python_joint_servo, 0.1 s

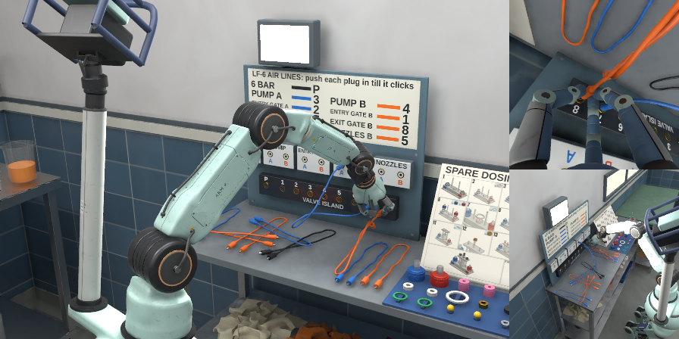R joints 9 33 79 28 28 -131, 696 -65 967, 57 11 -82, -19 98 0, 5, tips 0 -21 145, 5 2 147, -5 1 147. Torso joints 230. Base. Camera -728 -995 1677, 67 67 -32, 70 -71 -3
arm.servo_j([0.162, 0.579, 1.377, 0.494, 0.481, -2.288])
arm.gripper.move(0.005)
arm.move_thumb(0.000, -0.021, 0.145)
arm.move_index(0.005, 0.002, 0.147)
arm.move_middle(-0.005, 0.001, 0.147)
torso.move(0.230)
base.move(0.000, 0.000, 0.000)

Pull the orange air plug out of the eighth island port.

arm.servo_j([0.163, 0.577, 1.383, 0.497, 0.479, -2.294])
arm.gripper.move(0.031)
arm.move_thumb(0.000, 0.002, 0.132)
arm.move_index(-0.029, -0.017, 0.114)
arm.move_middle(0.030, -0.017, 0.115)
